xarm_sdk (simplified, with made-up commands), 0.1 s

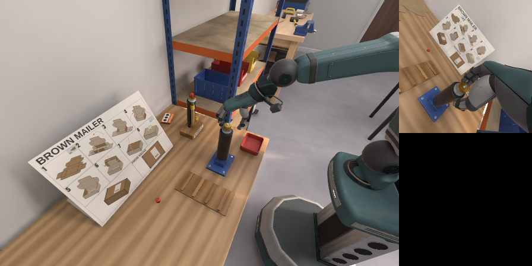R 584 99 1012, 0 0 -100, 99 16 0, 44, tips 15 18 124, 24 77 126, 6 77 125. Base. Camera 526 598 1440, 24 -68 -70, -93 -36 3
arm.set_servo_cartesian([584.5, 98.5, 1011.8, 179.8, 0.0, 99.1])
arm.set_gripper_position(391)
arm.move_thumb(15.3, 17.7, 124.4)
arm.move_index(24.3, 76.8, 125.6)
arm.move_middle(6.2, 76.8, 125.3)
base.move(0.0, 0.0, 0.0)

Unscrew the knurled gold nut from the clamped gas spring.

arm.set_servo_cartesian([592.9, 100.1, 1010.7, 179.9, 0.0, 99.1])
arm.set_gripper_position(326)
arm.move_thumb(15.4, 17.8, 124.4)
arm.move_index(22.7, 68.8, 124.3)
arm.move_middle(6.9, 71.3, 123.8)
